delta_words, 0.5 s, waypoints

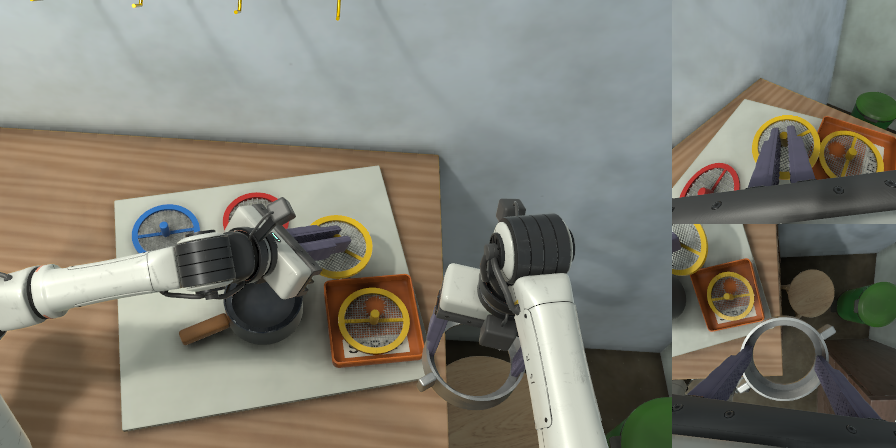R 202 825 336, 0 100 0, 97 0 -24, 96. L 33 884 534, 61 62 50, 64 0 -77, 11. Base. Camera 983, 3 84 53, 100 -4 0

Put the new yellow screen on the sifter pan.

R up 1 ccw 1 open 8 L left 89 down 4 near 63 tipaway 0 close 11 B500500500
